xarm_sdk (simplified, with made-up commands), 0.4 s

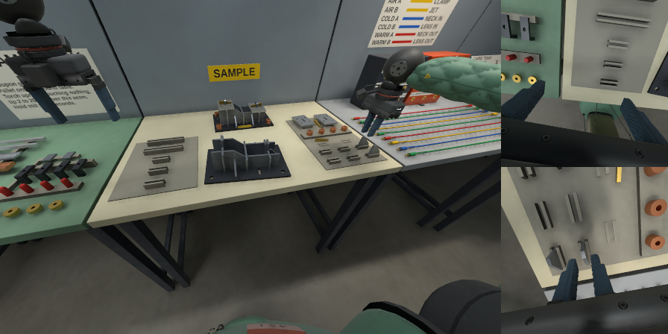R 613 -528 76, 0 0 -100, 100 7 0, 20. L 572 310 214, 0 0 -100, -4 -100 0, 110. Camera 141 -14 389, 74 -12 -67, -16 -99 0
right.set_servo_cartesian([613.1, -528.1, 75.8, -179.9, -0.1, 93.8])
right.set_gripper_position(154)
left.set_servo_cartesian([571.5, 310.1, 213.8, -179.9, 0.0, -2.6])
left.set_gripper_position(850)

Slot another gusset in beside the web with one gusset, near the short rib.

right.set_servo_cartesian([612.2, -529.4, 47.3, -179.8, -0.1, 93.8])
left.set_servo_cartesian([571.5, 310.1, 213.9, -180.0, 0.1, -2.6])
